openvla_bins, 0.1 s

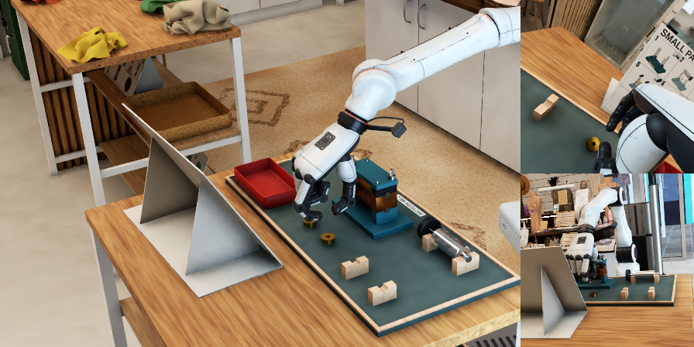R 137 92 1804, 7 89 45, -90 25 -35, 10, tips 25 44 154, 25 88 156, 9 62 101, -14 58 89, -30 56 81. Camera 994, -8 -88 -46

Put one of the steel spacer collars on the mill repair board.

130 111 121 128 128 128 16 128 130 128 129 125 128 128 128 127 128 128 127 128 128 127
